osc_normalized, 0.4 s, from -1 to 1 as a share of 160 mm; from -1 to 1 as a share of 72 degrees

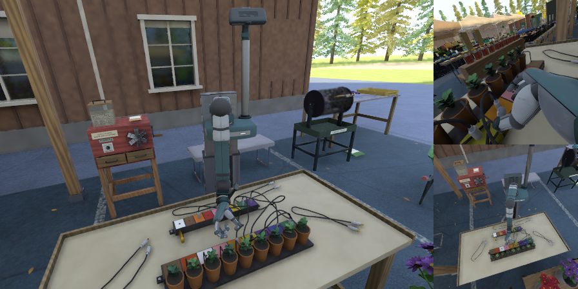R 677 -64 69, 71 45 -54, 54 -84 0, 26, tips 16 19 106, 16 76 107, 6 43 73. Base. Camera 1317 -180 712, -93 10 -37, 13 99 -5

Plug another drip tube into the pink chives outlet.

[-0.182, -0.160, 0.489, -0.119, 0.116, 0.036, 0.43, 0.000, 0.000, 0.000, -0.001, -0.009, 0.002, 0.000, 0.000, 0.000, 0.000, 0.000, 0.000]
